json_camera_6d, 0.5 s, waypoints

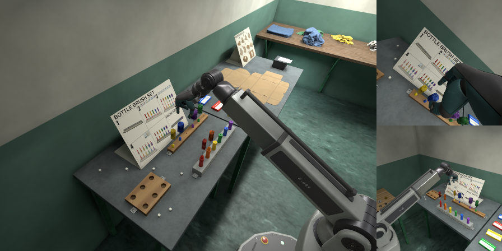R -21 -54 967, -4 75 66, -85 -37 38, 24, tips 15 18 122, 15 78 123, 6 36 87, -9 31 78, -18 32 70. Base. Camera 874, 6 -75 -66
{"arm": {"position": [-0.021, -0.054, 0.967], "rotation": [-0.528, 0.542, -0.654, -0.848, -0.372, 0.376], "gripper": 0.024, "thumb": [0.015, 0.018, 0.122], "index": [0.015, 0.078, 0.123], "middle": [0.006, 0.036, 0.087], "ring": [-0.009, 0.031, 0.078], "little": [-0.018, 0.032, 0.070]}, "base": [0.000, 0.000, 0.000]}

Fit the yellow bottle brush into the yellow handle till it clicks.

{"arm": {"position": [-0.072, 0.002, 1.046], "rotation": [-0.435, 0.580, -0.689, -0.899, -0.323, 0.295], "gripper": 0.023, "thumb": [0.015, 0.018, 0.122], "index": [0.015, 0.077, 0.123], "middle": [0.006, 0.036, 0.087], "ring": [-0.009, 0.031, 0.077], "little": [-0.018, 0.032, 0.070]}, "base": [0.000, 0.000, 0.000]}
